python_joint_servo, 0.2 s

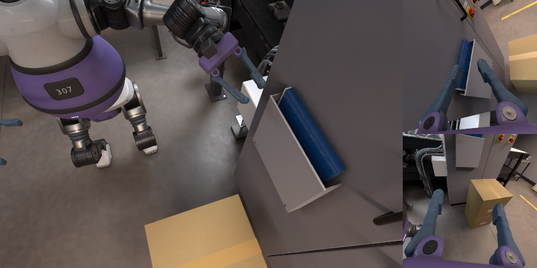R joints 17 35 -6 137 -96 66 -12, 397 -115 1012, 35 90 -27, 92 -39 -10, 100. L joints 78 67 -42 108 -142 91 24, 560 502 1188, 78 46 -41, 30 -87 -39, 32. Torso joints 159. Camera 840 300 1599, -45 14 -88, 31 95 0
right.servo_j([0.295, 0.617, -0.106, 2.383, -1.684, 1.149, -0.217])
right.gripper.move(0.100)
left.servo_j([1.366, 1.175, -0.741, 1.883, -2.481, 1.583, 0.427])
left.gripper.move(0.032)
torso.move(0.159)

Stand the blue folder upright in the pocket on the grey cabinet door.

left.servo_j([1.370, 1.169, -0.745, 1.901, -2.486, 1.609, 0.435])
